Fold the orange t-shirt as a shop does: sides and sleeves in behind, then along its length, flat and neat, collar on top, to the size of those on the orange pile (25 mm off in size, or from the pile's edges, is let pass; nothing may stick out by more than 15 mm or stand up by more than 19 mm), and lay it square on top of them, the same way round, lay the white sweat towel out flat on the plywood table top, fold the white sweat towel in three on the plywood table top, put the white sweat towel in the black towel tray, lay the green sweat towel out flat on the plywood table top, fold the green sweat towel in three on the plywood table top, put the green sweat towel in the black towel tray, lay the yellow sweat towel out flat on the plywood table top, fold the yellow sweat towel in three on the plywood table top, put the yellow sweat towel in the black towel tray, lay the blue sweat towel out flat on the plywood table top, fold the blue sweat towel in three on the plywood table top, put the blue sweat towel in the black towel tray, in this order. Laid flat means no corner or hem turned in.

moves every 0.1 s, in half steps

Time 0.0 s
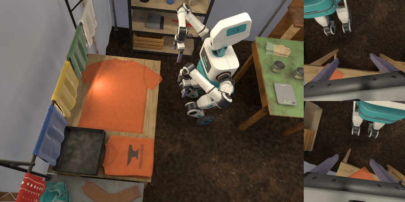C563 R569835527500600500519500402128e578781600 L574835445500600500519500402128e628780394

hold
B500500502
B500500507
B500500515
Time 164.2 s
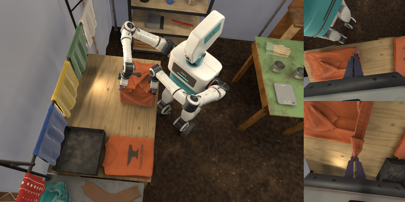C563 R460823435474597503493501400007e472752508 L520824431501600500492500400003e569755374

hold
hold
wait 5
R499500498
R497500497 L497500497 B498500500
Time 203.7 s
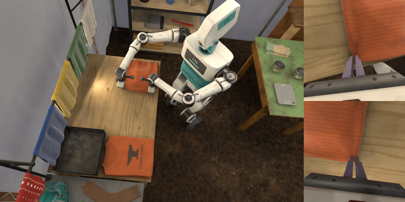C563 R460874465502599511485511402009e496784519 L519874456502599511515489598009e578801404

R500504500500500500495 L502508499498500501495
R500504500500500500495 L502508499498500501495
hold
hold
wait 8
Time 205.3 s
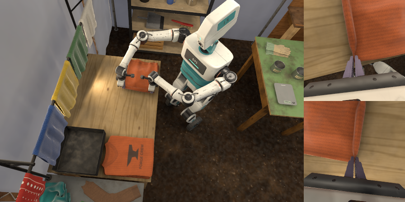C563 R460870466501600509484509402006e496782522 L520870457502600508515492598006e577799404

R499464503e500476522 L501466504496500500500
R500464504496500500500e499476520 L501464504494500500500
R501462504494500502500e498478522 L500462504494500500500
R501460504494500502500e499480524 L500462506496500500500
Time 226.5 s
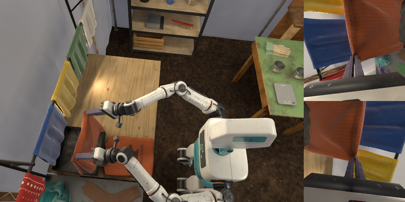C563 R426762357410544505456410502005e550745391 L422762298410544505543590497005e537754247

R473502502500500511500 L475504502500500511500
R477504501499500509500 L479504502501500508500
R487502501500500506500 L487500501500500506500
L496498500
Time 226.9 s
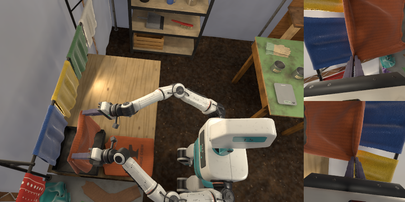C563 R420763357407538505462407502005e548748390 L417763298407538505537593498005e536756249

hold
R500498500
hold
hold
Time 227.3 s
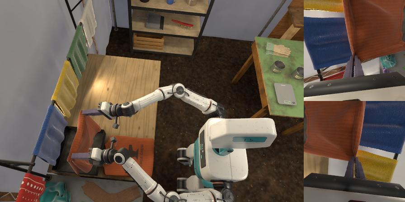C563 R420763357407537505463407502005e548748390 L417763298407537505537593498005e536756249

hold
hold
hold
L499498498
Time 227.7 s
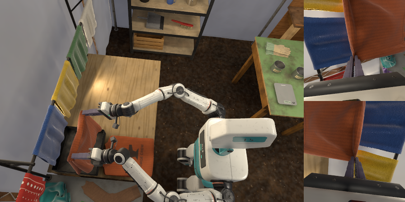C563 R420763357407537505463407502005e548748390 L417763298407537505537593498005e536756249

hold
hold
hold
hold
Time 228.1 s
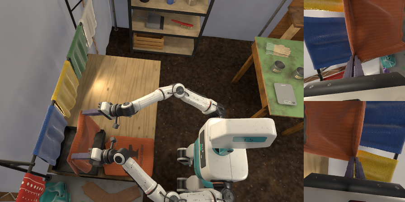C563 R420763357407537505463407502005e548748390 L417763298407537505537593498005e536756249

hold
hold
hold
hold
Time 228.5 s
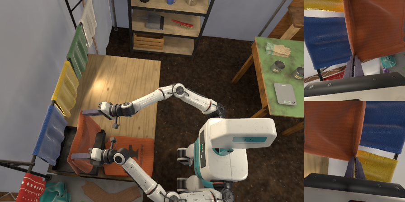C563 R420763357407537505463407502005e548748390 L417763298407537505537593498005e536756249

hold
hold
hold
hold
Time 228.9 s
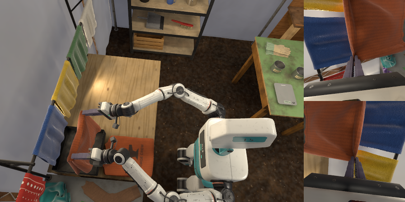C563 R420763357407537505463407502005e548748390 L417763298407537505537593498005e536756249

hold
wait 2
R515500500500500496500 L515498500500500496500
R530500499499500492500 L530500499501500491500
R540496499499500492500 L540498497500500489500
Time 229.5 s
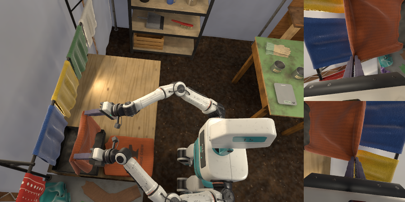C563 R424763357409541505459409503005e549746391 L421763298409541505541591498005e536755247

R542498498500500489500 L544500497500500489500
R544502497499500487500 L546500497499500487500
R547500498499500487500 L547500498499500487500
R551500499498500486500 L550500497498500486500
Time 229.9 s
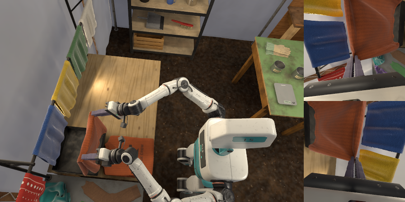C563 R434763357413549505451413503005e553742396 L431763297413549505549587497005e538752242

R553500498500500485500 L553502498498500486500
R557502496500500483500 L558502498500500483500
R559502498500500483500e522478513 L559502498500500483500
R562502499500500483500e522478513 L561502497500500483500
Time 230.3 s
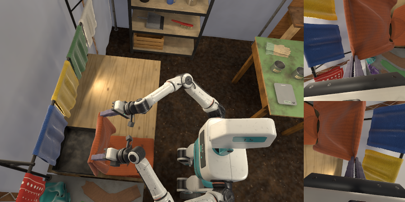C563 R447763356419559505441419503005e557738400 L444763297419559505559581497005e541749238

R563502501499502481500e520482513 L564502498499500481500
R565504500499500481500e519484514 L565502500498500479500
R566504499499500481500 L566502499498500479500
R568502498498500479500 L568504498498500479500
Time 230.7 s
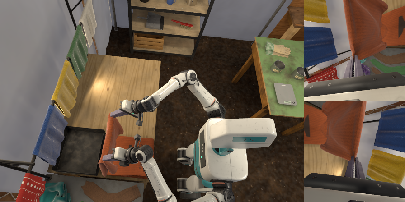C563 R461764356428569504431428504005e562735404 L458764297429570505570571496005e543746236

R568502498499500477500 L568504498498500479500
R569504500499500477500 L569504500499500477500
R569506500499500477500 L570504502499500477500
R572504501499500477500 L572504501497500477500
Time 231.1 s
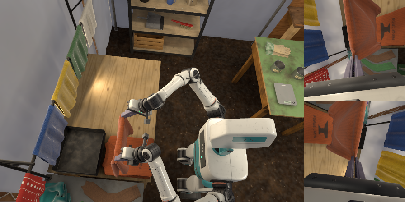C563 R476765356441580503420441504005e565732406 L473764297441581504580559495005e545743235

R570506502499502477500 L570506502497500477500
R570506502497502477500 L570504502499500477500e509484505
R568506503497500477500 L568504503499500477500e509484505
R569506505499500477500 L568506503499500477500e510484503
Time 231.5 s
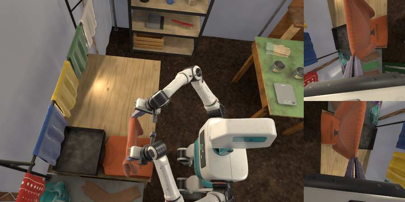C563 R492766356455589502411455505005e568731408 L488766297455589503589545495005e547740235

R566504503499500477500 L568506503497500477500e517476504
R565504502500500478500 L565504502497500477500e524468501
R566506503498500479500 L566504503500500478500e528466500
R564506502498500479500 L564504502501500480500e525472498
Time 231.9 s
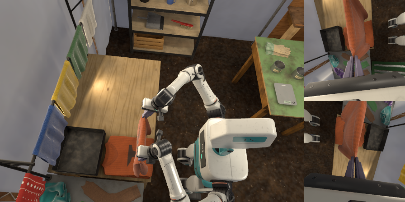C563 R506767357469595501405469506005e571730410 L503767298470595502595530494005e552734235

R562504503498500479500 L561504501499500481500e517482500
R559502502499500481500 L559504502499500481500e513484501
R557504503500500483500 L557504503499500481500e516482502
R555504502500500483500 L555502502498500484500e513486501
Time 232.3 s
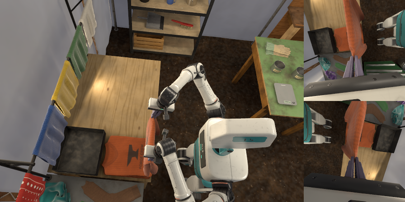C563 R519768358482598501402482506005e573730412 L515768298483598501598518494005e556730234

R551504503500500485500 L551502503498500486500e513486501
R546504503500500485500 L546504503498500486500e517484500
R544504502498500486500 L544504502500500485500e513488499
R542502502499500487500 L542502502499500487500
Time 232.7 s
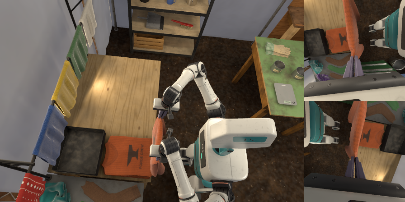C563 R529769358492600500400492506005e574730414 L525768299493600501600507494005e559727234

R536502503500500489500 L535502501500500489500
R522500502 L522500500
hold
R499500498499500498500
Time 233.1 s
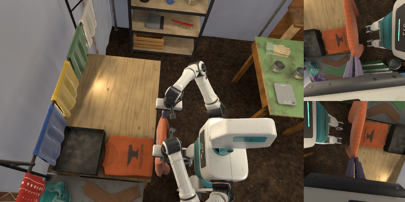C563 R533769359496600500400496506005e575730415 L529768299496600501600504494005e559727234

L500500500
L500500500499500498500
hold
hold
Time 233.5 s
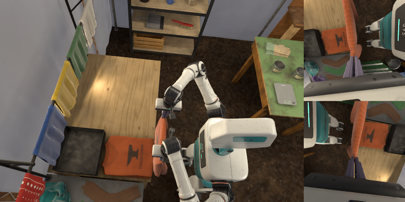C563 R532769358496600500400496506005e575730415 L529768299497600500600503494005e559727234

B500500496
B500500489
L501500502 B500500482
R501500502 B500500475
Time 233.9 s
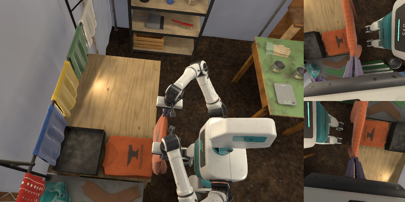C563 R534769362496600500401496509005e578730417 L529769303497600500599503490005e557727236

R501500502 B500500468
B500500462
B500500456
B500500451
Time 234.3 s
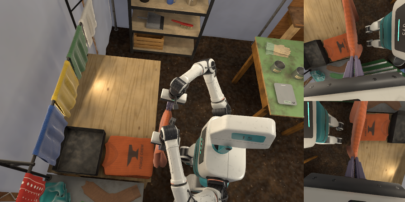C563 R541769373496600501402496521005e590730421 L528769315497600501598503478005e548727244

R501500502 L501500502 B500500445
R503498501500502500500 B500500440
Re506494498 B500500435
L500498500 B500500431
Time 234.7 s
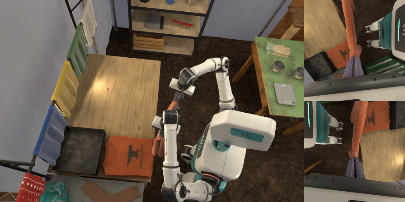C563 R553769387496600501408496540005e610730426 L530769333497600501592503460005e537727259

R500500500 B500500427
B500500424
L501500502 B500500421
B500500419
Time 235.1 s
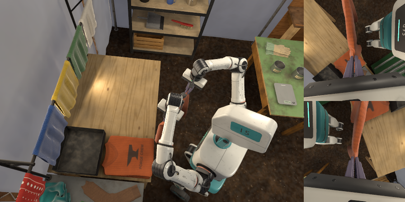C563 R572769402497600502420496560005e636730426 L537769355498600502580503440005e527727281

B500500418
B500500417
B500500416
B500500415
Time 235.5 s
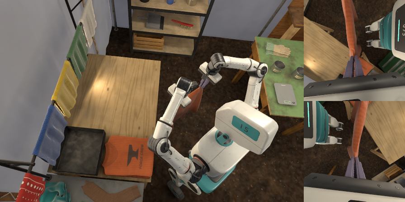C563 R596769412497600503438496578005e664730420 L550769376498600502562503422005e521727307

B500500416
L500500500502502499500 B500500418
B500500420
B500500422
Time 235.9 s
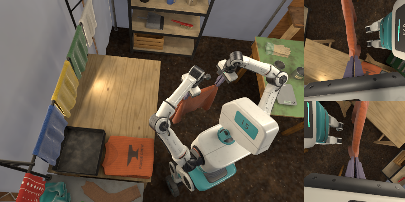C563 R621769416498600503459496591005e689730407 L567769392499600503541503409005e522727332

B500500424
B500500428
L499498498 B500500432
B500500436
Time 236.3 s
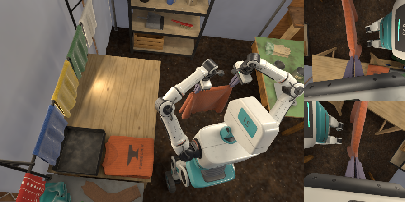C563 R643769415499600504480496598005e707730390 L585768403500600503520503402005e529727354

L499500498500500500500 B500500441
L500500500 B500500446
B500500452
B500500458
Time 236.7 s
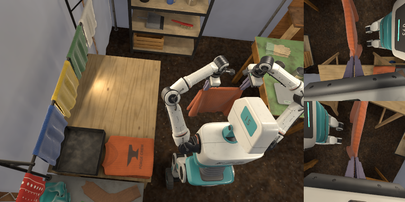C563 R659769411499600504495496600005e719730375 L599769408500600503504503400005e537727370

B500500464
L497500499 B500500470
B500500476
R498500501 B500500483
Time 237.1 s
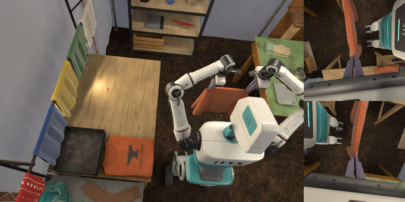C563 R667769407500600504504496600005e724730366 L607769410501600503496503400005e542727378

B500500490
R498500501 B501500497
B508500500
B519500501
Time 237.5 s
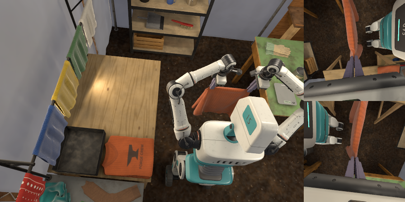C563 R667769408500600504505496600005e725730366 L608768411501600504495504400005e543727380

B531500501
B542500500
B551500500
B558500500
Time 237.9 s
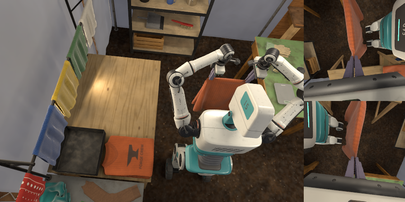C563 R668769425500600504505496600005e725730383 L609768428501600503495503400005e544727397

B562500501
B565500501
B565500501
B563500501
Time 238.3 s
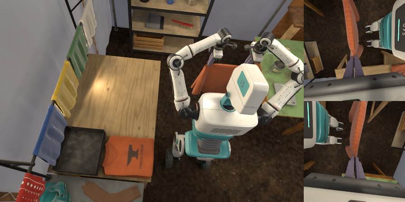C563 R669769457500600504505496600005e727730411 L610769459501600503495503400005e545727425

B559500500
B553500500
B544500500
B534500501
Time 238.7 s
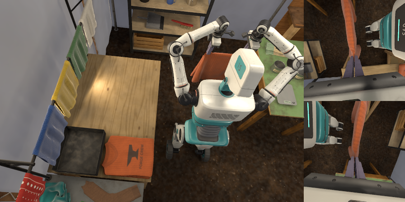C563 R670769479500600503505497600005e728730435 L611769482501600503495503400005e546727448

B523500501
B512500500
B503500502
B499500507
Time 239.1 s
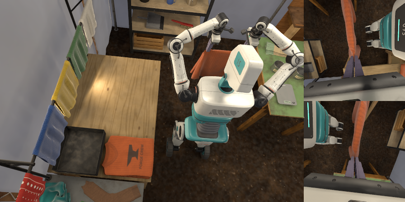C563 R670769484500600504504496600005e728730442 L611769486501600503496503400005e546727455

B499500513
B500500520
R499500503 B501500527
L497500499 B501500534
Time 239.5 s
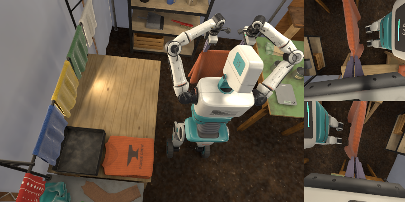C563 R663769486500600504497496600005e725730447 L604769484500600503503503400005e543727449

B501500540
B500500546
R498500501500498500500 L498498501500498500500 B500500552
B500500557
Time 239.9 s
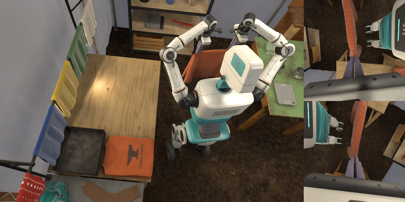C563 R649769490499600504482496598005e716730460 L591768479500600503518503402005e535727437

B500500561
B500500566
B500500570
B500500574
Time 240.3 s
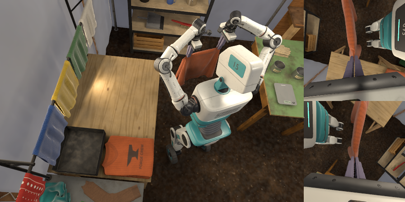C563 R628769492499600503462496593005e700730476 L573768470499600503537503407005e528727418

B500500577
B500500580
B500500582
B500500583
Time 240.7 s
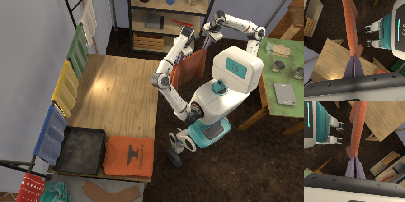C563 R603769489498600503441496581005e678730491 L555768454499600503559503419005e524727393

B500500584
B500500584
B500500584
B500500583
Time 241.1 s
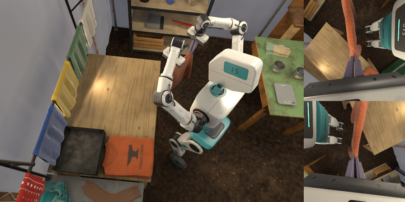C563 R579769480497600502422496563005e651730500 L542768434498600503577503437005e527727367

B500500582
B500500581
B500500578
B500500575
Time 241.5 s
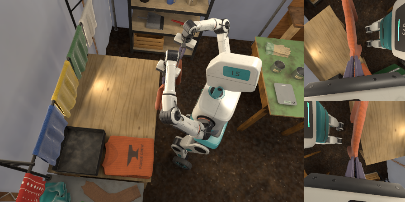C563 R559769465497600502410496543005e623730502 L534768412497600502590503457005e536727342

B500500572
B500500568
B500500563
B500500558
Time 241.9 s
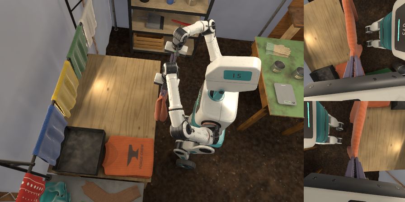C563 R545769450497600501403496524005e600730499 L531768392497600501597503476005e547727324

B500500554
B500500548
B500500542
L501500502 B500500536
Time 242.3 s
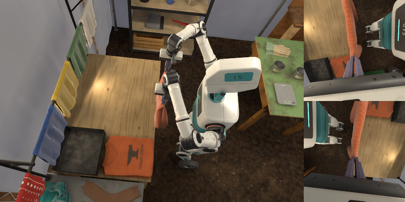C563 R538769439496600500401496511005e584730493 L532768380497600501599503489005e558727313

R501500502 B500500530
B500500523
B500500516
R501500502 B500500510
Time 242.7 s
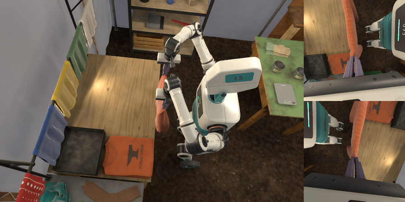C563 R535769432496600500400496503005e577730490 L533769373497600501600503497005e564727308

hold
hold
hold
hold
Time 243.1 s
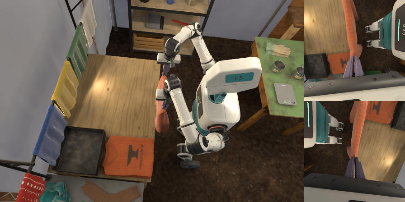C563 R535769432496600500400496503005e576730490 L533769373497600501600503497005e565727308

R511510500499500498500 L509510501499500498500
R524520501500500496500 L520520501
R529524503500502496500 L524526501500500496500
R530526501500502496500 L526528500500502494500
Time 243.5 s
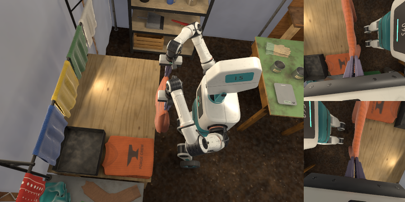C563 R540773432499600500400499504005e577731492 L537773373499600500600501496005e565728306

R530530499500502494500 L526532500500502494500
R529534501499500492500 L526536500500500494500
R527536502499500492500 L522538502500500494500
R520540501500502494500 L518540501500502494500
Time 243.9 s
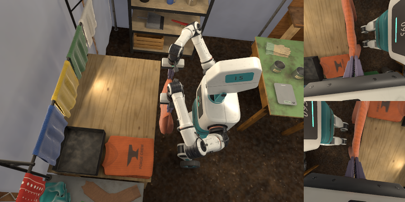C563 R546781432504600500400504505005e578734496 L542781373503600500600497495005e563730304

R513544501500502494500e500510511 L512544502500502494500
R507546501 L506548500500500494500
R504548500500500496500 L504552500e493514492
R503554501500500496500 L504554500500500496500e493514492
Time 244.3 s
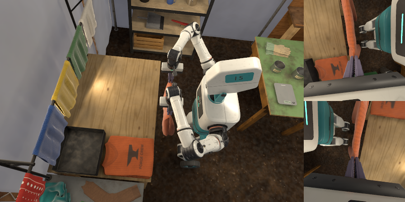C563 R547792433507600500400507506005e577737498 L544792373507600499600493495005e561733302

R502558499499500496500 L503556501500500496500
R503560501499500496500 L501558502500500496500
R503562501500500496500 L502562499
R502562499500500496500 L502562499500500496500
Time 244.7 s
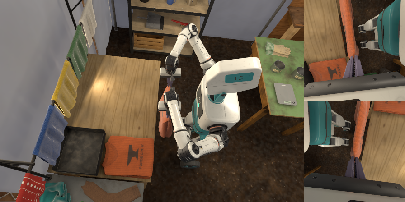C563 R548805433510599500401510506005e574742500 L544805373510600499599490494005e558738301

R502562499e487518505 L502562499500500496500
R500562500499500496500e489518504 L500562500500498496500
R500562500e486522503 L500562500
R498562501e486522503 L498564501
